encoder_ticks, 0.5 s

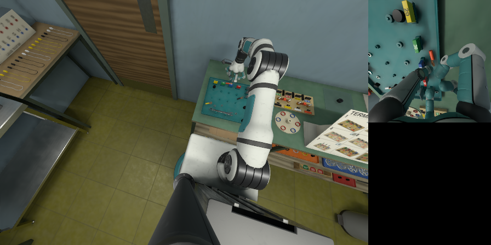R joints -4 63 58 -1 68 64, 720 38 61, -16 -3 -99, 50 -86 -5, 20, tips 0 0 146, 25 -9 108, 16 22 108, -16 22 108, -26 -9 108. Torso joints 698. Base. Camera -3 203 818, 35 10 -93, 28 -96 0
2005,2770,2706,2032,2821,2778,20,0,0,146,25,-9,108,16,22,108,-16,22,108,-26,-9,108,698,0,0,2048

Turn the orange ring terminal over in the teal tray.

1993,2814,2680,2094,2806,2760,21,0,0,146,25,-9,108,16,22,109,-16,22,109,-26,-8,108,698,0,0,2048
